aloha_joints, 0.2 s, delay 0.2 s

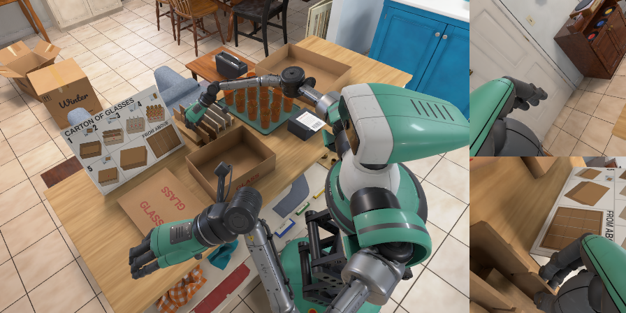R joints 97 61 -103 58 120 -43 -67, 639 -475 66, 23 -25 -94, 71 71 -1, 2, tips 15 37 125, 24 54 126, 6 54 126, -10 40 67, -21 39 60. L joints 98 50 -36 98 54 -107 34, 526 308 455, 27 4 -96, -95 -17 -27, 96, tips 15 12 123, 21 -106 124, 4 -106 125, -13 -107 122, -28 -104 102. Torso joints 257. Base. Camera 352 547 1029, 7 -65 -75, -100 -5 -5
[1.702, 0.872, -0.623, 1.717, 0.938, -1.873, 0.596, 1.00, 0.015, 0.012, 0.123, 0.021, -0.106, 0.124, 0.004, -0.106, 0.125, -0.013, -0.107, 0.122, -0.028, -0.104, 0.102, 1.693, 1.067, -1.800, 1.021, 2.087, -0.758, -1.163, 0.02, 0.015, 0.037, 0.125, 0.024, 0.054, 0.126, 0.006, 0.054, 0.126, -0.010, 0.040, 0.067, -0.021, 0.039, 0.060, 0.257, 0.000, 0.000, 0.000]

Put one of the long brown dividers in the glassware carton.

[1.702, 0.872, -0.622, 1.718, 0.939, -1.873, 0.596, 1.00, 0.015, 0.012, 0.123, 0.021, -0.106, 0.124, 0.004, -0.106, 0.125, -0.013, -0.107, 0.122, -0.028, -0.104, 0.102, 1.703, 1.069, -1.799, 1.025, 2.079, -0.766, -1.155, 0.00, 0.017, 0.056, 0.117, 0.022, 0.046, 0.122, 0.005, 0.045, 0.121, -0.010, 0.040, 0.064, -0.021, 0.039, 0.058, 0.257, 0.000, 0.000, 0.001]
